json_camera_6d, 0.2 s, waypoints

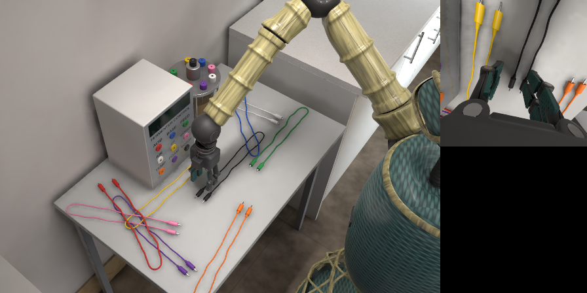R -52 103 1523, -5 68 74, 81 46 -37, 50. Base. Camera 1283, 2 -65 -76
{"arm": {"position": [-0.052, 0.103, 1.523], "rotation": [0.583, -0.579, 0.570, 0.811, 0.456, -0.366], "gripper": 0.050}, "base": [0.000, 0.000, 0.000]}

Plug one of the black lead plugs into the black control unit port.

{"arm": {"position": [-0.051, 0.109, 1.530], "rotation": [0.584, -0.578, 0.570, 0.811, 0.455, -0.369], "gripper": 0.021}, "base": [0.000, 0.000, 0.001]}
